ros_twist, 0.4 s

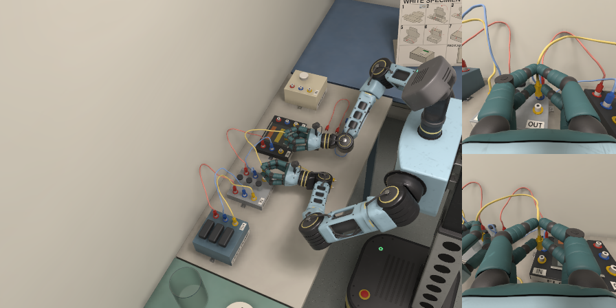R 556 -79 126, 98 21 -1, 21 -98 -4, 0, tips 19 -8 131, 19 7 131, -19 11 130, -19 -10 129. L 582 76 102, 99 12 9, 12 -99 1, 0, tips 19 2 131, 19 -7 132, -19 -12 130, -19 9 130. Base. Camera -4 1067 1615, 38 -51 -77, -88 -45 -13

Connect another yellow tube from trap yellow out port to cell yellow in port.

right_twist: {linear: {x: 0.002, y: 0.001, z: -0.005}, angular: {x: -0.02, y: 0.00, z: -0.01}}
right_gripper: {position: 0.000}
right_thumb: {thumb_x: 0.000, thumb_y: 0.000, thumb_z: 0.000}
right_index: {index_x: 0.000, index_y: 0.000, index_z: 0.000}
right_middle: {middle_x: 0.000, middle_y: 0.000, middle_z: 0.000}
right_ring: {ring_x: 0.000, ring_y: 0.000, ring_z: 0.000}
left_twist: {linear: {x: -0.001, y: 0.000, z: 0.000}, angular: {x: 0.00, y: 0.00, z: 0.00}}
left_gripper: {position: 0.000}
left_thumb: {thumb_x: 0.000, thumb_y: 0.000, thumb_z: 0.000}
left_index: {index_x: 0.000, index_y: 0.000, index_z: 0.000}
left_middle: {middle_x: 0.000, middle_y: 0.000, middle_z: 0.000}
left_ring: {ring_x: 0.000, ring_y: 0.000, ring_z: 0.000}
cmd_vel: {linear: {x: 0.000, y: 0.000}, angular: {z: 0.000}}
